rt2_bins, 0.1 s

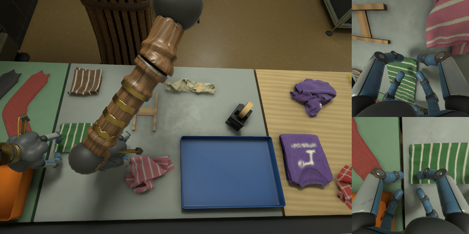R 729 -173 47, -29 1 -96, 68 71 -20, 56, tips 0 -38 179, 38 0 179, 0 38 179, -45 0 178. L 724 80 48, -30 0 -95, 66 72 -20, 56, tips 0 38 179, 38 0 179, 0 -38 179, -38 0 179. Base. Camera 890 266 800, -37 7 -93, 1 100 7

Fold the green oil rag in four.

0 127 129 133 127 121 126 181 128 128 128 128 128 128 128 128 128 129 128 128 128 129 134 128 121 126 182 128 128 128 128 128 128 128 128 128 128 128 128 128 128 128
